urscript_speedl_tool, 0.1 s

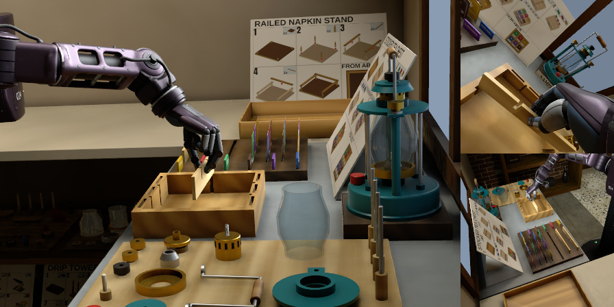R -68 350 1327, 0 100 -10, 99 -1 -15, 2, tips 13 31 105, 21 45 106, 5 45 105, -9 36 47, -18 35 42. Base. Camera 1263, -1 24 97, 100 6 0

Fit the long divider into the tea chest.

speedl(in_tool([0.001, -0.007, 0.012, 0.00, 0.00, 0.00]), a=5)
rq_move(255)
set_thumb([0.000, 0.000, 0.000])
set_index([0.000, 0.000, 0.000])
set_middle([0.000, 0.000, 0.000])
set_ring([0.000, 0.000, 0.000])
set_little([0.000, 0.000, 0.000])
set_base([0.000, 0.000, 0.00])
